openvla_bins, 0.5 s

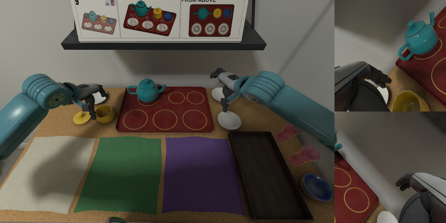R 204 -74 588, -5 40 92, -16 -91 38, 96, tips 15 -31 112, 21 124 112, 5 125 113. L -269 -25 581, 1 56 83, -15 82 -55, 95, tips 15 8 124, 21 -101 126, 4 -102 125. Base. Head 0 52. Camera 531, 0 -61 -79

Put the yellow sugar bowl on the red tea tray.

128 128 128 128 128 128 255 128 128 128 128 128 128 128 128 128 128 134 135 128 128 128 243 128 127 128 128 128 128 128 128 128 128 128 128 128 128
